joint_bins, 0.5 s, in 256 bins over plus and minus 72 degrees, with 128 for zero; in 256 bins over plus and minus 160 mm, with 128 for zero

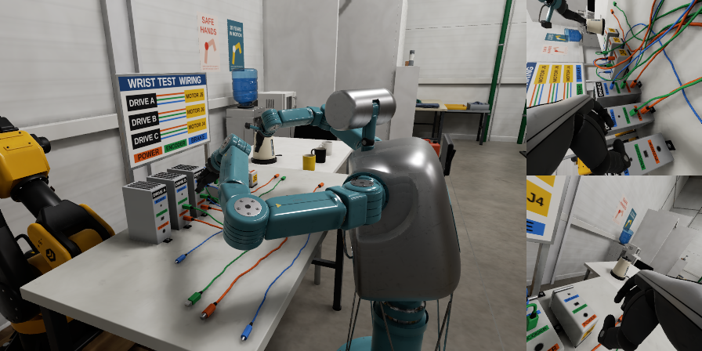R joints 136 35 -106 95 61 -105 124, 654 -287 196, 37 -12 -92, 32 -91 25, 15, tips 17 26 106, 17 68 108, 6 43 74. L joints 106 51 -67 114 58 -71 -11, 636 212 175, 61 36 -70, -51 86 0, 15, tips 17 -26 106, 17 -68 107, 6 -43 74. Torso joints 142. Base. Camera 33 1037 530, 39 -87 -30, -92 -40 -2

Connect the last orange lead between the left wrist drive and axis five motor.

133 140 117 138 127 136 93 40 128 128 128 128 128 128 128 128 128 127 144 128 133 120 120 141 40 128 128 128 128 128 128 128 128 128 126 128 128 128
